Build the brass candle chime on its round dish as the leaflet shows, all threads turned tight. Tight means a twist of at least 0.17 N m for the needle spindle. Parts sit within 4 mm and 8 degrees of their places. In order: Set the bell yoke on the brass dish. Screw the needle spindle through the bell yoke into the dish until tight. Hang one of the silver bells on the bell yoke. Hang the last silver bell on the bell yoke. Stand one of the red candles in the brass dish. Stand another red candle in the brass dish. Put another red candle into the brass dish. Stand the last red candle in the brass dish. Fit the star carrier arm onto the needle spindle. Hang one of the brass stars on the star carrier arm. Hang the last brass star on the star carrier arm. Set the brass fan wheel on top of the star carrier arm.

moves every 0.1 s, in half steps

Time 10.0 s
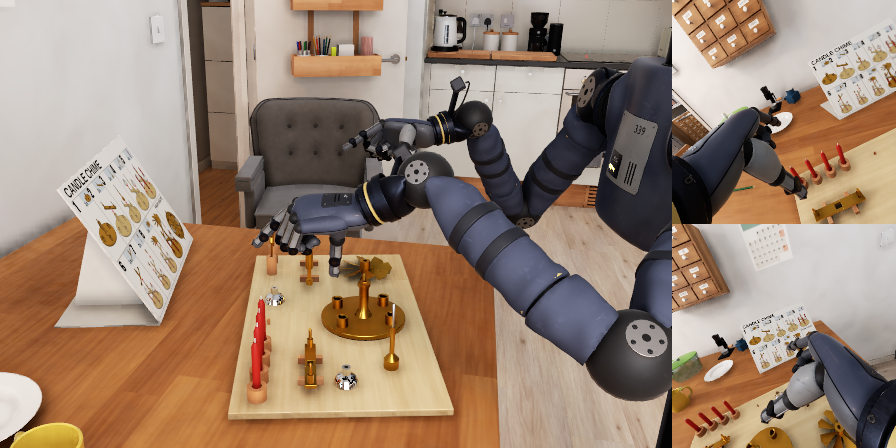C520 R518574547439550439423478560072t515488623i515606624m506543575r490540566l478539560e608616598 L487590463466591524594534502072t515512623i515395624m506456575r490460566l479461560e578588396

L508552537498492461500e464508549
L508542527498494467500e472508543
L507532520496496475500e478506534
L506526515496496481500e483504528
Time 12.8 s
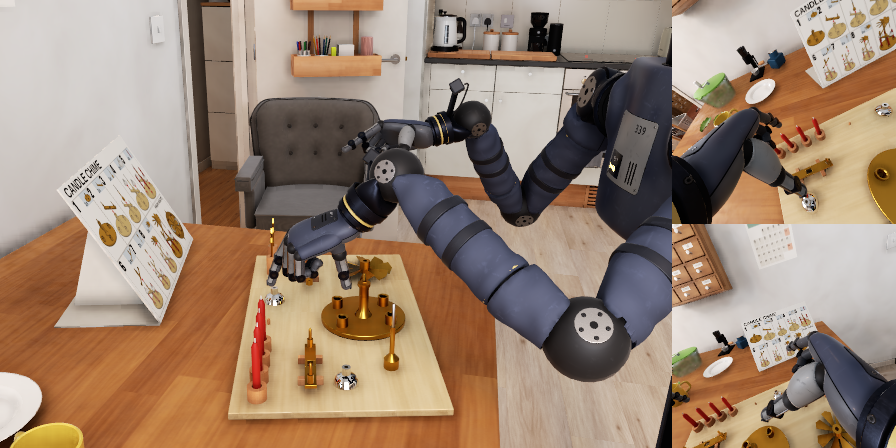C520 R517576547442555440420475555067t515491624i515602625m506543575r490540566l478539560e608615599 L491603470492598520600507506065t515509624i515402625m506456575r490460566l479461560e571590408

R485526494530480493500t500513501i500487501 L500570500t500487501i500515501
R486526495530480493500t500512500i500487500 L500586500500498500500t500488500i500511500
R488524497531480494500t500510500i500489500 L502580499t500490500i500511500
R489522498531480494500t500511500i500488500 L502558499t500489500i500511500
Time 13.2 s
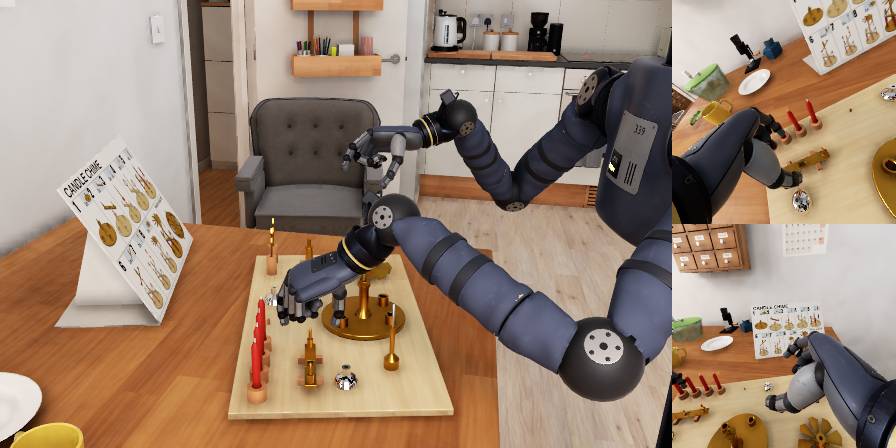C520 R514582546453570446412469536042t515507625i515585626m506543575r490540566l478539560e604609607 L491619470492598520600507507040t515493625i515419626m506456575r490460566l479461560e576597408

R490522500528478494500t500512500i500488500 L500530500t500489500i500511500
R490520503528478494500t500510500i500488500 L500510500t500490500i500505500
R490520503528478497500t500509500i500495500 Lt500491500i500506500
R491518502528476497500t500507500i500495500 Lt500499500i500502500
